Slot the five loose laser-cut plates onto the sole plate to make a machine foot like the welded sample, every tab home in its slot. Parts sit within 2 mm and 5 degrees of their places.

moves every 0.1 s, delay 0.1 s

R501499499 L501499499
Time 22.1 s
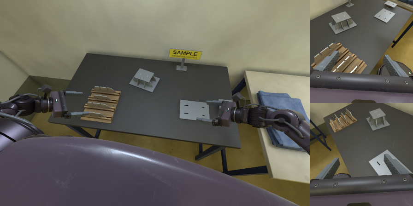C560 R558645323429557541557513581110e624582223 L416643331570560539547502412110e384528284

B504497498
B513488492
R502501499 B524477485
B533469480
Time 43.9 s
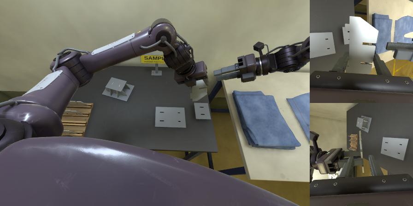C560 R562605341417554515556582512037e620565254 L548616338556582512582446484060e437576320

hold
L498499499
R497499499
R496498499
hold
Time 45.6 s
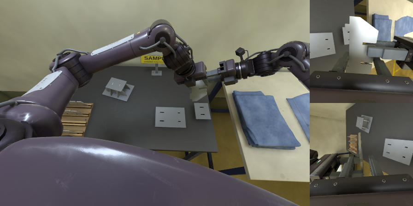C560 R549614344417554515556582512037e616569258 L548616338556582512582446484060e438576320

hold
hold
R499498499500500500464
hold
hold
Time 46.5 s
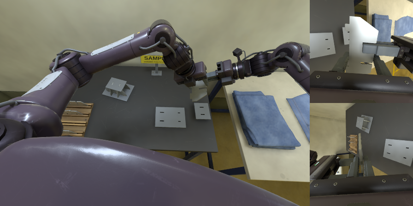C560 R548614344417554515556582512005e616570258 L548616338556582512582446484060e438576320

hold
hold
hold
L499499499500500500526
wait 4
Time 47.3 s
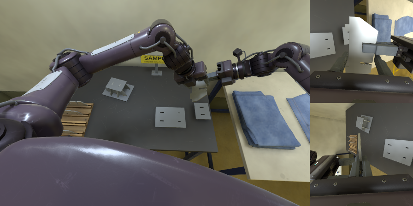C560 R548615344418554515556582512005e616570258 L548616338556582512582446484080e438576320

hold
L495495498
L489486497e493492502
L479480496500498500460e484481504
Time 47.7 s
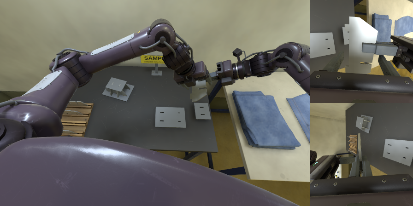C560 R548615344417554515556582512005e616570258 L547615337556582512583446484086e436575320

L468480497500496501460e474473503
L458490500499493503460e467473499
L451505504498489504500e466484493
R497501499499501500500 L448516507498486505460
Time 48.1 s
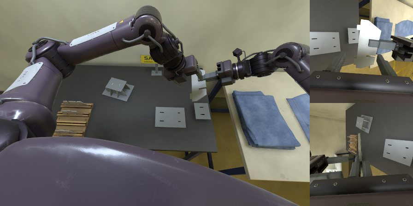C560 R548615344417554515556582513005e616570258 L532609338552584517585448492063e421565319

R495503499497501500500 L447518507498486505500
R492506497493502499500 L447518507497486505500
R489510497490504498500 L447518506497485505500
R486514496487506497500 L447517506497485505500
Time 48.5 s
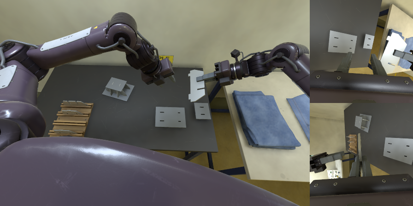C560 R546617344419557513558582505005e615571260 L509617341542588524588455513033e406564311

R484516495485506497500 L448517506497486505500
R484517496484507496500 L448518506497486504500
R484517496484507495500 L447518506497485504500
R485517496484508495500 L447517505496486504500
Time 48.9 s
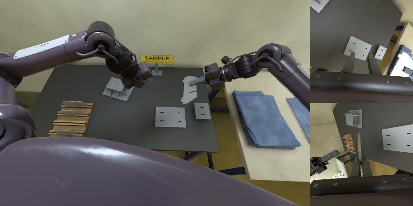C560 R539625343423564508562576480005e610573265 L486625344530591527585461535030e394562300

R486517496485508495500 L448517505496486504500
R487518495485508494500 L448517505496485504500
R488517495486509493500 L449517505496485503500
R490516495486509493500e486494515 L449517504496486503500
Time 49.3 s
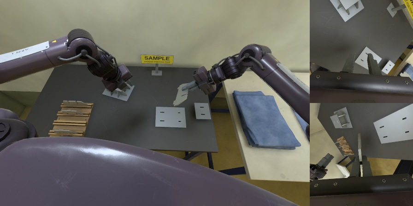C560 R533633342430572501564563456005e604575271 L463633347519594527577469556030e385558290

R491516495487510492500e486494515 L449517504495486503500
R492515496488510491500e484497514 L449517504495486503500
R492516495488510491500e483499513 L450517504495486503500
R494515496489511491500e485495513 L449516504495485502500
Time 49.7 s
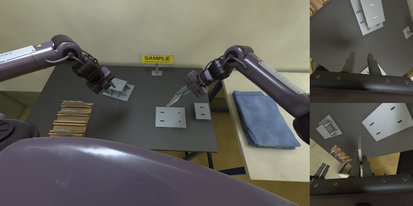C560 R529641341440580496563543435005e598573276 L440642349509597523564477573030e381554283

R495515496490511491500e485494513 L449516504495485501500
R497513497491511490500e484494512 L450516504496486502500
R498513496491512489500e483493512 L450517503495486502500
R499513497492513489500e483495511 L450516503495486501500
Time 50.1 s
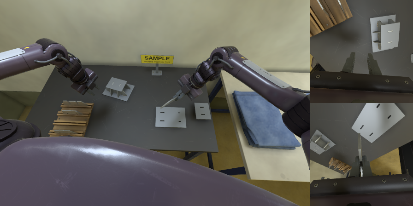C560 R526648340452588492555523420005e592571281 L417649352503599516547484587030e380553280

R500511499494513489500e483497510 L451516504495486500500
R501511499495512489500e482494511 L451516503495485500500
R502510500495513489500e481493511 L451516503495485500500
R503508501496514489500 L452516503495486500500
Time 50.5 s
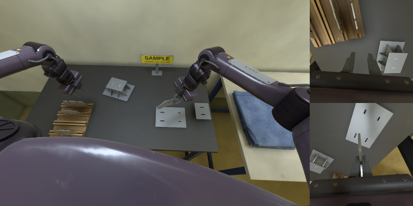C560 R526655340467594492540506409005e586569285 L395657354500600508526492596030e382555283

R503507501498513489500e482495509 L457514503496488500500
R504506502499513489500e482492509 L465511502497490500500
R506505504500514488500 L475507500497492500500
R507504505501514489500 L483504500498495500500
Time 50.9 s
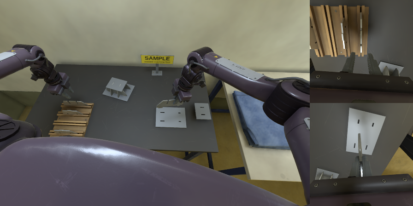C560 R528659342483598494520498402005e580567288 L377664355500600501508499600030e386561288

R507504505502514489500 L488503500499496500500
R506512504502512491500 L493501499
R504525503502508494500
R503534501502505496500 L500499498
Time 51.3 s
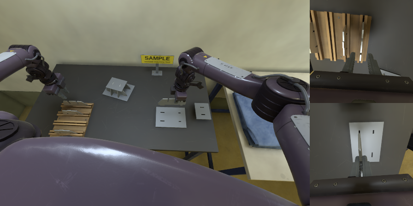C560 R530664345497600499500499400005e572570289 L372665356501600500504500600030e387563290

R501536499
R501533498
R501528498
R501520498
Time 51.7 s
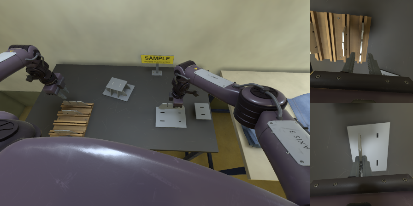C560 R531680345500600500497500400005e564577287 L372665356501600500504500600030e387563290

R500512497
R500505498
hold
hold
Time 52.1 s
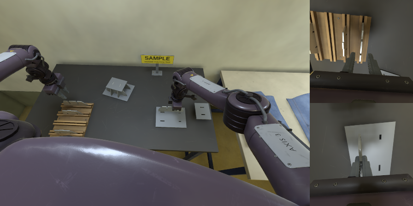C560 R531686345500600500497500400005e560580287 L372665356501600500504500600030e387563290

hold
hold
hold
R503497496 L502498497
hold
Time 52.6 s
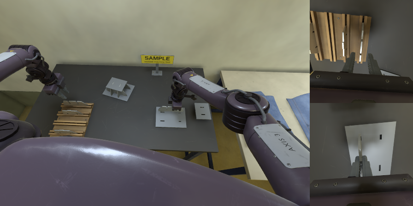C560 R531686345500600500497500400005e561579287 L372665356501600500504500600030e387563290

R503497497
L501498498
hold
hold
R500500498
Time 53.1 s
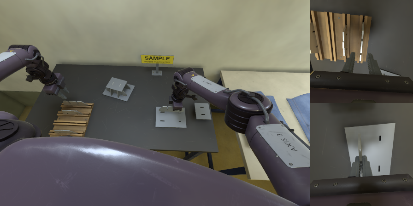C560 R531685345500600500497500400005e562579287 L372665356501600500504500600030e387562290

R500503498500500501500
R500504497
R501503497
R502503498
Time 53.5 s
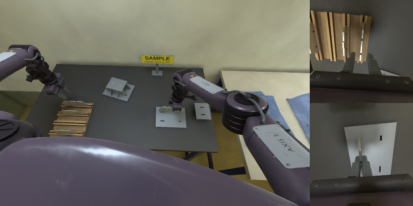C560 R531687345499600500497500400005e559581286 L372665356501600500504500600030e387562290

R501502497
R500502497
R501502497
R501502497
